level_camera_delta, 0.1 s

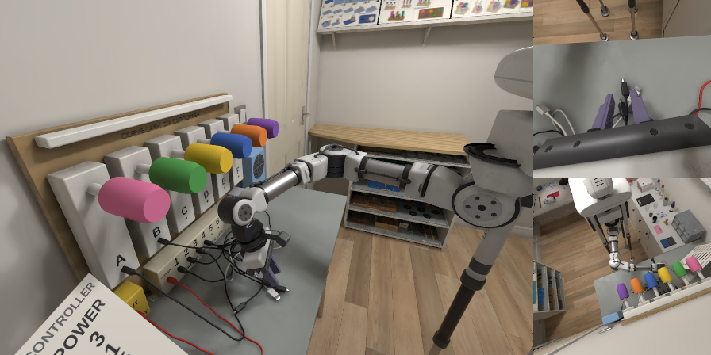R 9 505 456, 38 92 0, -18 8 -98, 28. Base. Camera 1391, -1 43 90, 100 2 0

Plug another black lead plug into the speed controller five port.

R519514495510505500497 B500500500
